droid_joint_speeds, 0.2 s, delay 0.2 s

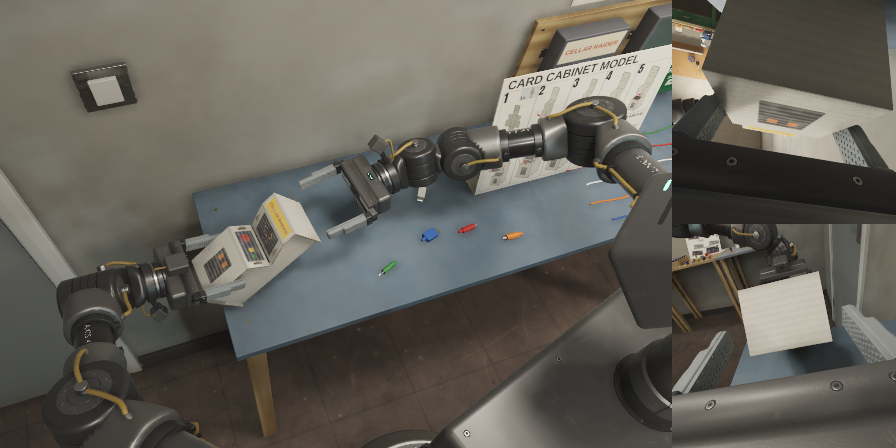R joints 67 36 -95 92 1 22 -114, 571 -12 172, 15 98 -14, 99 -15 0, 109. L joints 68 32 -94 51 -35 72 32, 598 168 107, -15 -97 -19, 99 -16 0, 95. Torso joints 807. Camera 111 332 979, 43 -36 -83, -58 -82 6

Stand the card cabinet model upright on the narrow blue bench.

[-0.03, -0.24, 0.02, -0.17, -0.01, -0.06, 0.00, 0.04, 0.00, 0.00, 0.01, 0.01, 0.00, -0.01, 0.00, 0.17, 0.000]
